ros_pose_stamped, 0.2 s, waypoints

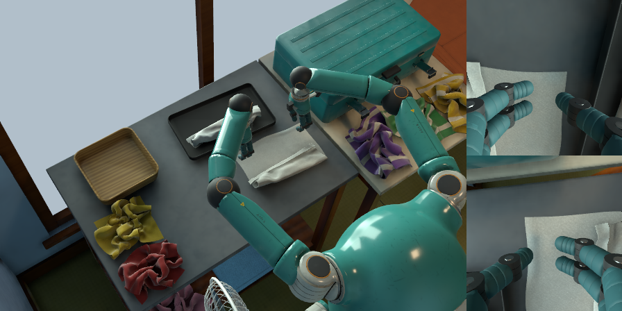R 615 -124 835, -5 -5 -100, -100 2 5, 22, tips 0 -20 146, 12 19 146, -12 19 146. L 622 107 836, -5 0 -100, 100 -2 -5, 22, tips 0 20 145, 12 -19 146, -12 -19 147. Base. Camera -213 702 2466, 43 -29 -85, -53 -85 2
right_pose: {position: {x: 0.6150, y: -0.1235, z: 0.8347}, orientation: {x: 0.700, y: -0.713, z: 0.000, w: 0.036}}
right_gripper: {position: 0.0220}
right_thumb: {thumb_x: 0.0000, thumb_y: -0.0201, thumb_z: 0.1456}
right_index: {index_x: 0.0115, index_y: 0.0189, index_z: 0.1465}
right_middle: {middle_x: -0.0115, middle_y: 0.0190, middle_z: 0.1465}
left_pose: {position: {x: 0.6223, y: 0.1072, z: 0.8357}, orientation: {x: -0.714, y: -0.700, z: 0.017, w: 0.017}}
left_gripper: {position: 0.0223}
left_thumb: {thumb_x: 0.0000, thumb_y: 0.0203, thumb_z: 0.1453}
left_index: {index_x: 0.0115, index_y: -0.0190, index_z: 0.1463}
left_middle: {middle_x: -0.0115, middle_y: -0.0194, middle_z: 0.1468}
base: {forward: 0.0000, left: 0.0000, turn_left: 0.000}

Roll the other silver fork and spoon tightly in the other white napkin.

right_pose: {position: {x: 0.6212, y: -0.1254, z: 0.8312}, orientation: {x: 0.700, y: -0.714, z: 0.011, w: 0.026}}
right_gripper: {position: 0.0221}
right_thumb: {thumb_x: 0.0000, thumb_y: -0.0207, thumb_z: 0.1455}
right_index: {index_x: 0.0115, index_y: 0.0195, index_z: 0.1465}
right_middle: {middle_x: -0.0115, middle_y: 0.0196, middle_z: 0.1463}
left_pose: {position: {x: 0.6277, y: 0.1064, z: 0.8319}, orientation: {x: -0.714, y: -0.700, z: 0.008, w: 0.009}}
left_thumb: {thumb_x: 0.0000, thumb_y: 0.0207, thumb_z: 0.1458}
left_index: {index_x: 0.0115, index_y: -0.0189, index_z: 0.1463}
left_middle: {middle_x: -0.0115, middle_y: -0.0197, middle_z: 0.1467}
base: {forward: -0.0001, left: 0.0000, turn_left: 0.000}
